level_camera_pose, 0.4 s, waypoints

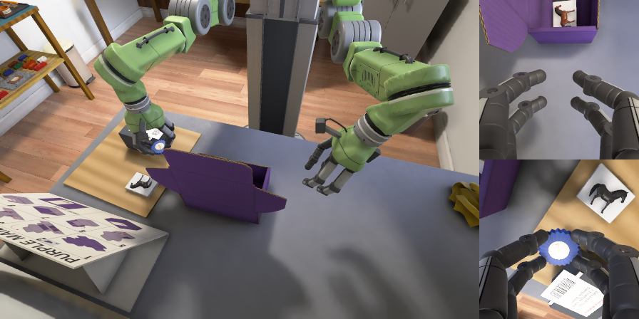R -258 533 449, 0 100 0, -97 0 -25, 25, tips 19 -20 146, 18 21 146, -18 24 146, -18 -25 146. L 153 476 295, -42 91 -2, 26 14 95, 30, tips 18 23 146, 18 -23 146, -18 -23 146, -18 23 146. Base. Camera 645, -3 81 59, 100 4 0
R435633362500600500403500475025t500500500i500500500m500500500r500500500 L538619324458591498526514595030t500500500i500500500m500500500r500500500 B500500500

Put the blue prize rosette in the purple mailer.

R442632358500600500418501442010t500503499i500495498m500491497r500509497 Lr500501500
